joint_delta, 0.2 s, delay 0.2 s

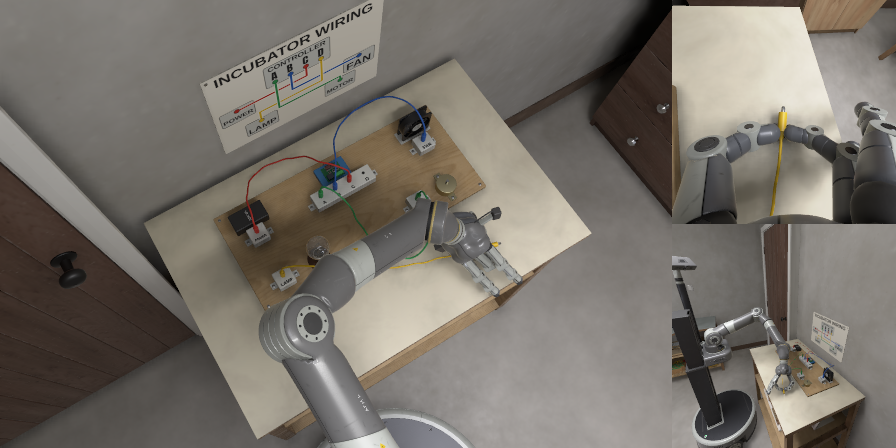R joints -3 68 -64 100 -135 -41 -34, 390 -518 27, -32 -53 -79, -92 36 13, 4, tips 0 -17 158, 30 100 174, 0 10 161, -30 102 173. Torso joints 700. Base. Camera 225 46 1453, 28 -20 -94, -60 -80 0

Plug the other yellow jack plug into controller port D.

R534406515460511361543496t500509495i500494503m500485490r500493503 B500500500
